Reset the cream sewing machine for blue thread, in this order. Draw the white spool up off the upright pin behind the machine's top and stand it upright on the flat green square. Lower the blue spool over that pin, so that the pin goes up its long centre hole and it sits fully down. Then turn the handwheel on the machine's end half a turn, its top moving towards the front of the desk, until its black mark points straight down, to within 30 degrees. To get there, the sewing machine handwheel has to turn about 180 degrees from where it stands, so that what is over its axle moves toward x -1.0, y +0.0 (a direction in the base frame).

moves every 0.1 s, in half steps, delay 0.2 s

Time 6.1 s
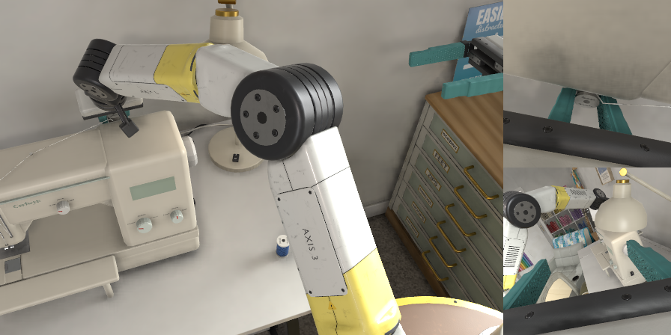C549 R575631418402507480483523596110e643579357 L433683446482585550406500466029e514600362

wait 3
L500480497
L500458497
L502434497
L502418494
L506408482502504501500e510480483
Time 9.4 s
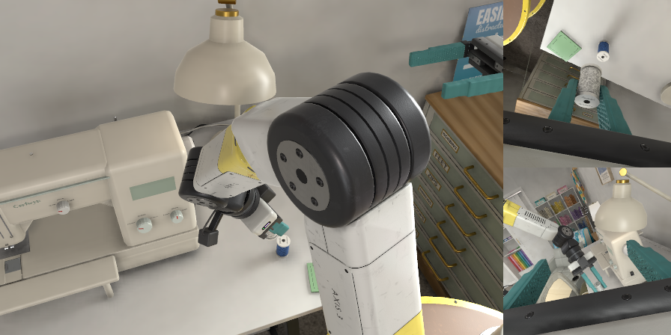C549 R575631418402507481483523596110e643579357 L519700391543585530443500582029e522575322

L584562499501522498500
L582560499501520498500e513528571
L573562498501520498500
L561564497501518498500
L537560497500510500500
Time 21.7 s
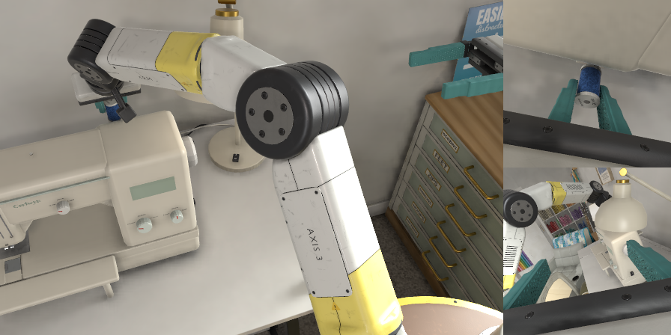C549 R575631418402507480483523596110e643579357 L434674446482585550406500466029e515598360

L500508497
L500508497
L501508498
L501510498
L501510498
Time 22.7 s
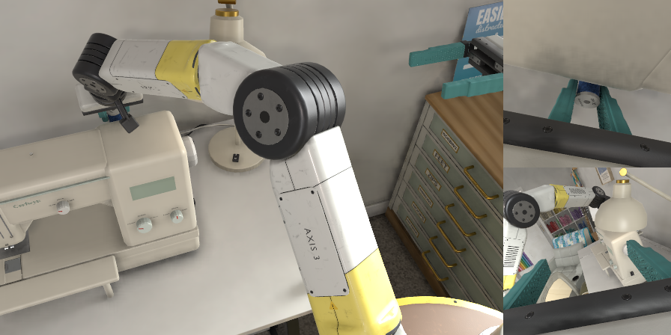C549 R575631418402507480483523596110e643579357 L434680446482585550406500466029e514599361

L500508497
L500510497
L501508498
hold
hold
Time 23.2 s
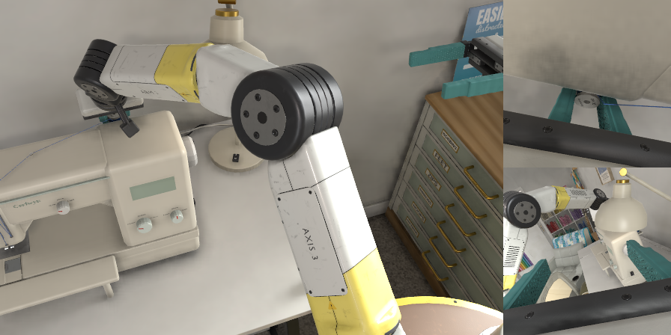C549 R575631418402507480483523596110e643579357 L433683446482585550406500466029e514600362

L500498497
hold
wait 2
R486508500496498499500 L501498498500500500527
R469520502491498499480
R451532507487496501500
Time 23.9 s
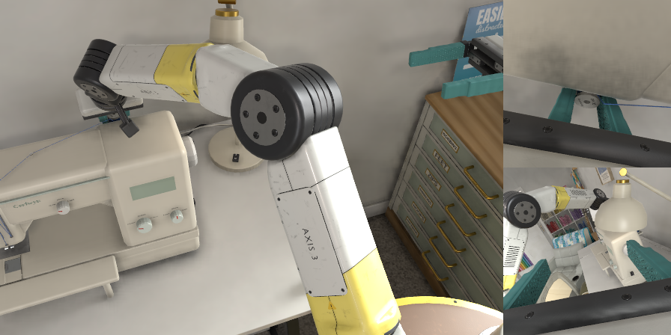C549 R575631418402507480483523596110e643579357 L433683446482585550406500466029e514600362

R437540506484494501500
R427548509486496500500
R421552508487496498500
R417552507487496498500
R417552510487498498500
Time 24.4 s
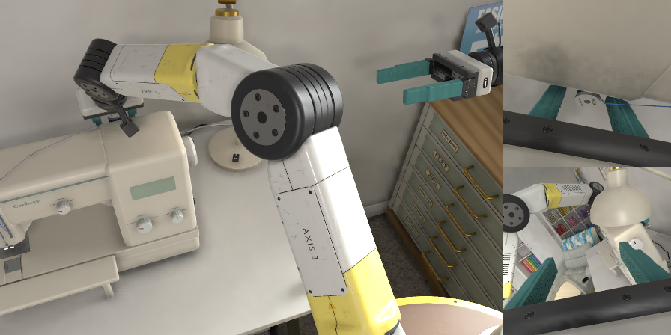C549 R561640421403504476478534591090e642584368 L433683446482585550406500466056e514600362

R418552508486498500500
R417552507484496498500 L501496496
R415552509487496498500 L504484491
R415550509490498497500 L506466485
R417550510494498498500 L507444476
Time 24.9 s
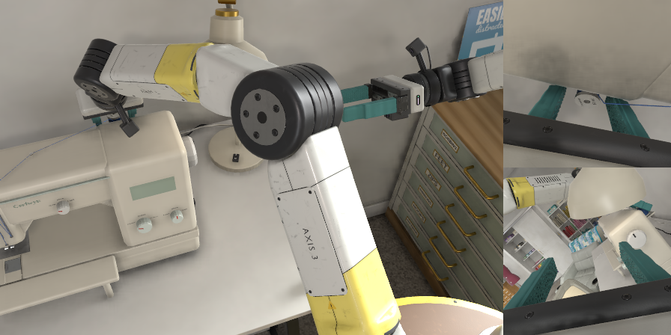C549 R537655423404501470474547584090e637596387 L433683446482585550406500466056e514600361

R417550510496500499500 L510428465
R416548511496500499500 L510424451
R416548511 L509426435
R413550512498500499500 L509436425e519460450
R416548511497500498500 L507448424e518464451
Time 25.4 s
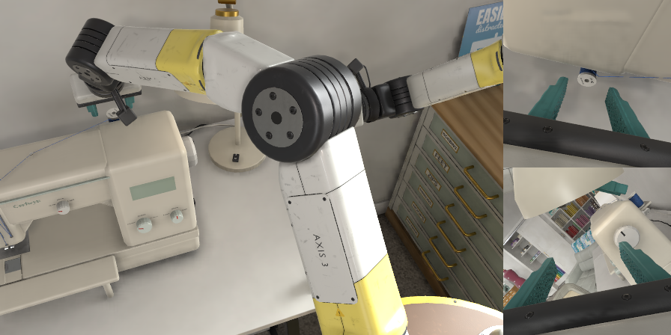C549 R513670426405500467472554580090e624610402 L435667438482585550406500466056e518591353

R420546512 L505460435
R426542511498502499500 L505470445
R437534509 L506478460
R451526507498500499500 L502484472
R467518506 L503492485
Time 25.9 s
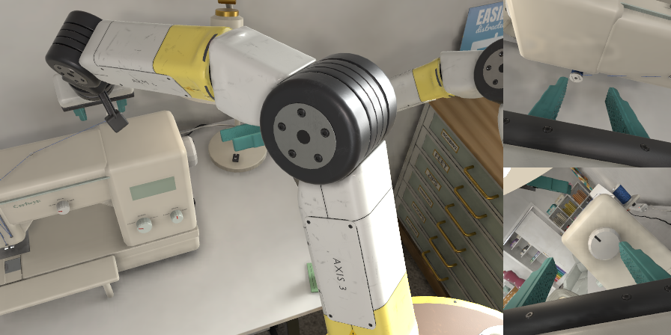C549 R490683429406500466472556578090e608626411 L437654420482585550406500466056e522580337

R479512502
R490504500
L501498498
R501498498
hold
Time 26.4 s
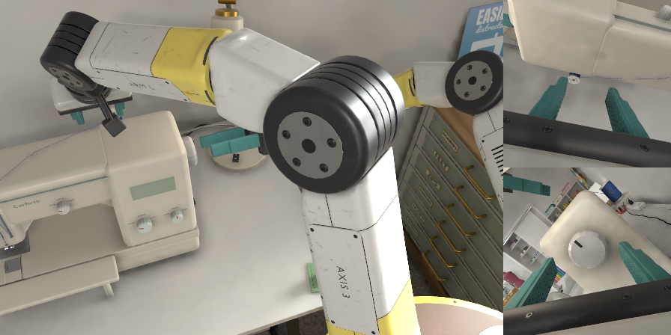C549 R481688431406500466472557577090e601633413 L437653417482585550406500466056e522579334

hold
hold
hold
R504496498 L506496499
hold
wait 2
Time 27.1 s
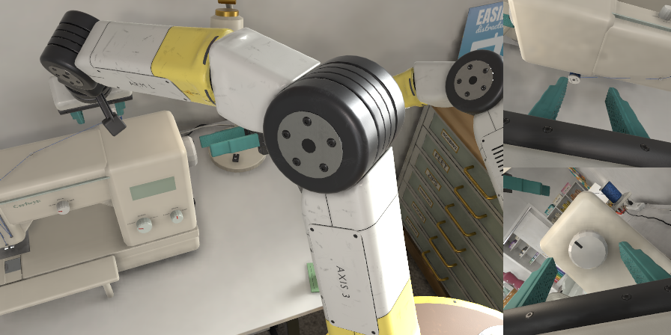C549 R481688431406500466472557578090e601633413 L438652417482585550406500467056e522579334

R487500494
R472502488
R464502484
R466500486
R472498488
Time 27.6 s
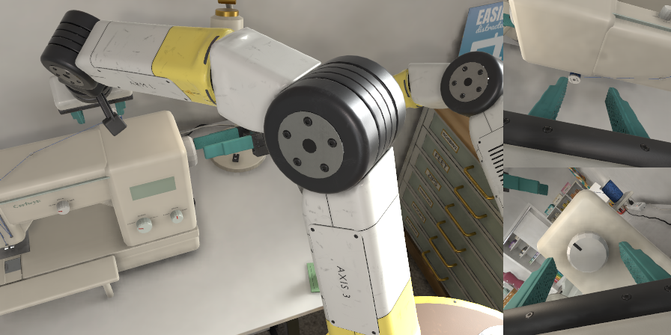C549 R477688429406500466472557578090e599633413 L438652417482585550406500466056e522579334

R480498491
hold
R498498496
hold
R501498498500500500460
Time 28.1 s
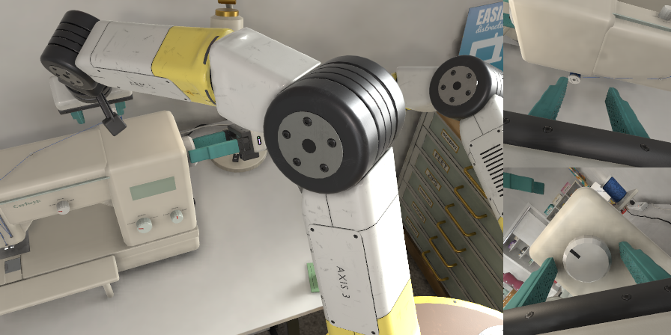C549 R471688427406500466472557578090e595635412 L438652417482585550406500466056e522579334

R503498500500500500460
R504498498500500500460
hold
R501498498
R501498498500500500460
R501498498500500500490
R501498498500500500490
R501498498500500500490
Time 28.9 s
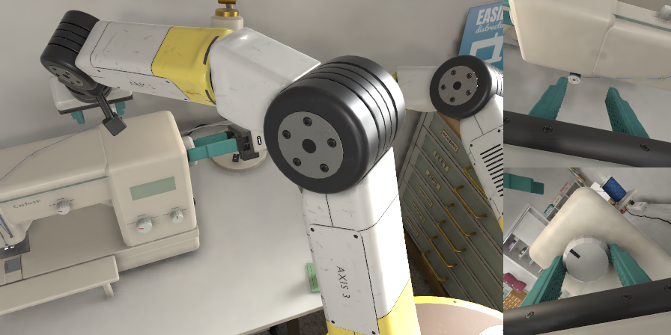C549 R471688427406500466472557577063e595635412 L438652417482585550406500466056e522579334

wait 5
R501498498515500506500
R501498498531500512500
R501498498549500518500
R501498498564498524500
R501498498578498528500
R501498498588498531500
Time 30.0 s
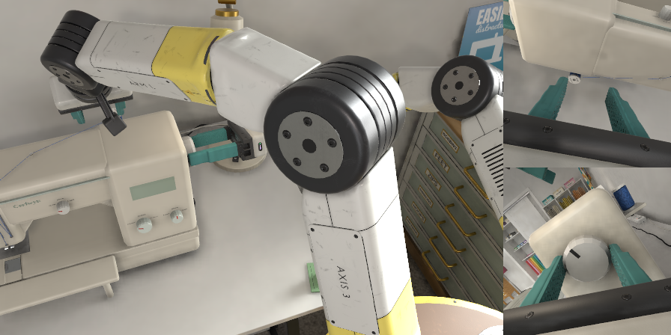C549 R471688427406500466468529590063e596635413 L438652417482585550406500466056e522579334

R501498498595498536500
R501498498598498535500
R501498498598500535500
R501498498598500535500
R501498498598500535500
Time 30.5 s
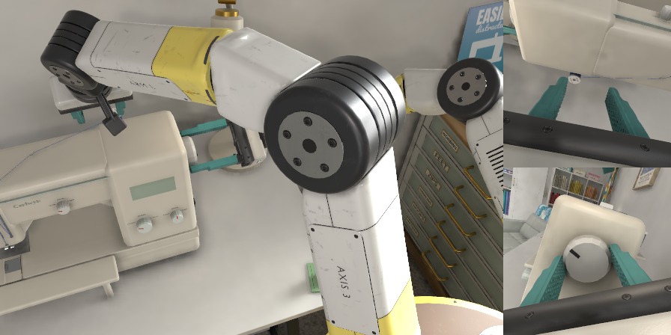C549 R471688427406500466473441576063e599638415 L438652417482585550406500466056e522579334

R501498498598500535500
R501496498598500535500
R501496498598498535500
R501496498593498534500
R501496498586500531500
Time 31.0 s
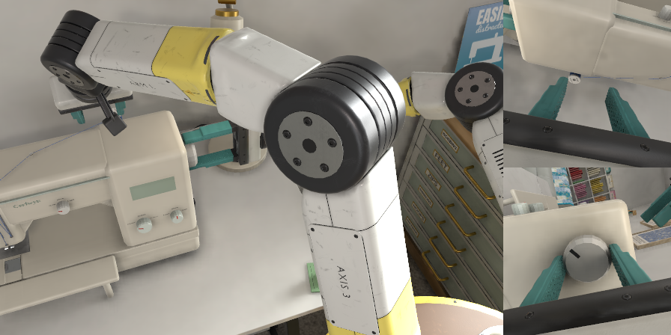C549 R471688427406501466501400494063e604643417 L438652417482585550406500466056e522579334

R501496498574500528500
R501496498563500525500
R501496498549498520500
R501496498536498516500
R501496498517498510500
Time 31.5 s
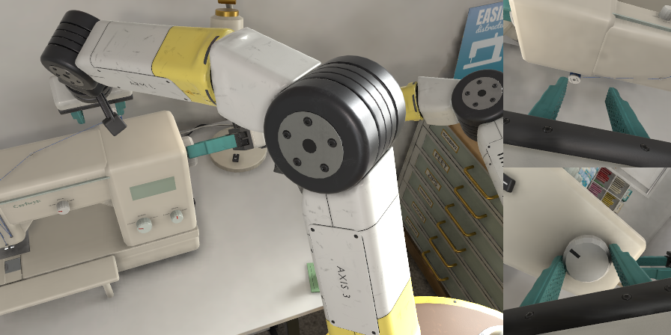C549 R471688427406501466524433430063e608649418 L438652417482585550406500466056e522579334

hold
hold
R501498498500500500500
hold
hold
hold
R501498498500500500500
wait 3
R501498498500500500528
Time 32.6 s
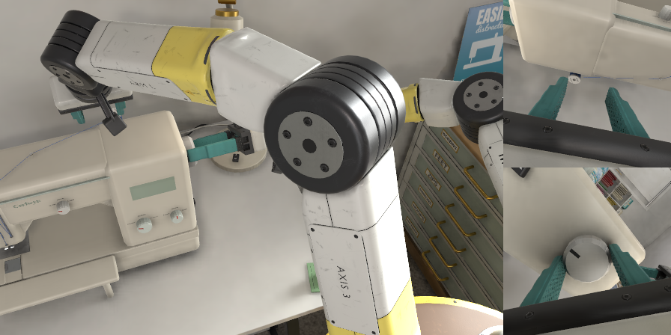C549 R471688427406501466527444422063e609650419 L438652417482585550406500466056e522579334

hold
hold
hold
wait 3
R512498501499500502500
R527496507498500503500
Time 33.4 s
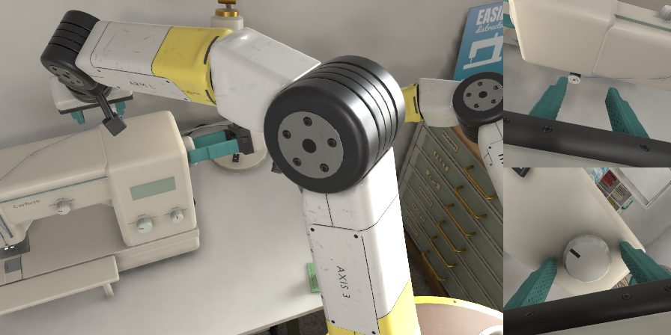C549 R471688427406501466527444422091e609650419 L438652417482585550406500466056e522579334

R542498513
R553498515
R556498518500498500500
R550498516
R539498511
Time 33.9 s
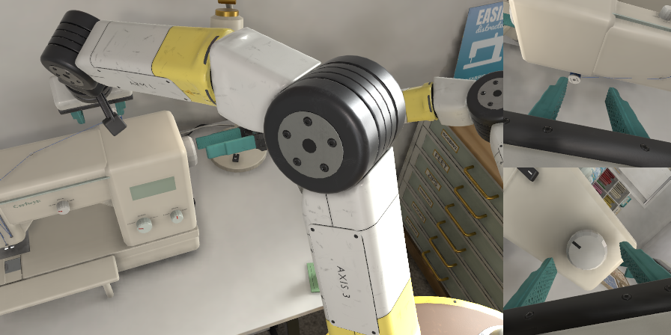C549 R481688431406500466528443423091e615650419 L438652417482585550406500466056e522579334

R529500508
R518498503
hold
hold
hold
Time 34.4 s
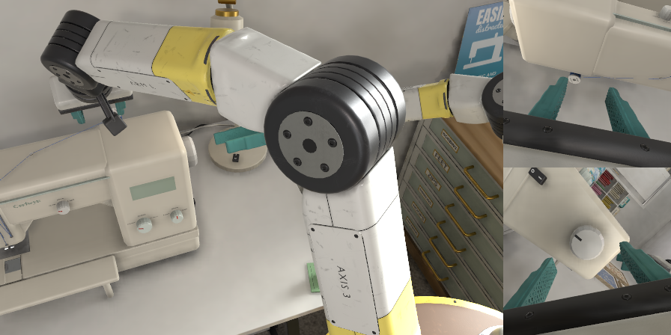C549 R489688434406500466528443423091e622648419 L438652417482585550406500466056e522579334

hold
hold
R500500497
hold
hold
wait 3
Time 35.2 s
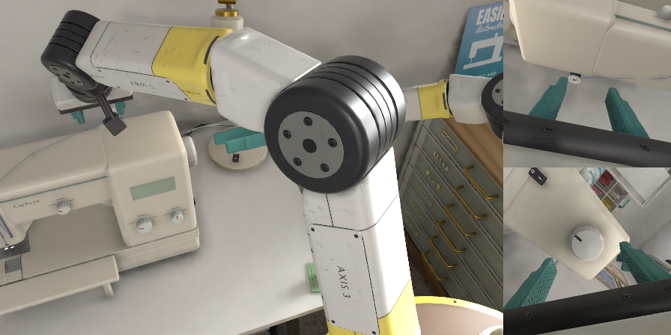C549 R488688433406500466528443423091e622648419 L438652417482585550406500466056e522579334

hold
hold
hold
hold
hold
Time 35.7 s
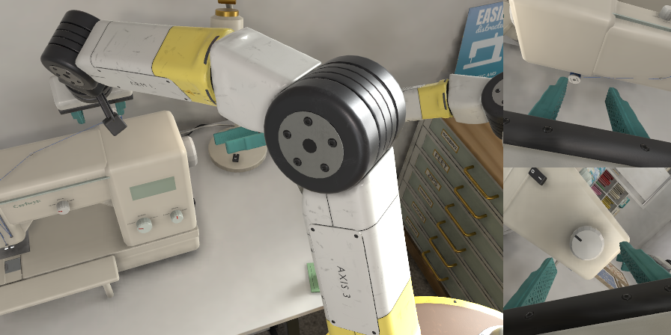C549 R488688433406500466528443423091e622648419 L438652417482585550406500466056e522579334

done
